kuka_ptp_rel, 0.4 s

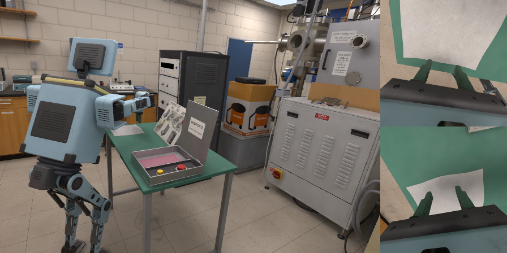R joints 119 13 -100 61 -82 83 -90, 619 -91 72, 0 0 -100, -68 -74 0, 56. L joints 110 21 -87 101 -95 92 -144, 464 47 71, 0 0 -100, -69 -72 0, 56. Torso joints 418. Base. Camera -990 -990 625, 92 25 -30, 28 -96 8

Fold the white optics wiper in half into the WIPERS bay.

R: PTP_REL {A1 -4.80, A2 -1.14, A3 -1.36, A4 -3.08, A5 -2.30, A6 -4.14, A7 -1.52}
L: PTP_REL {A1 -4.38, A2 -0.32, A3 -3.11, A4 -1.64, A5 -4.87, A6 -4.00, A7 -0.84}
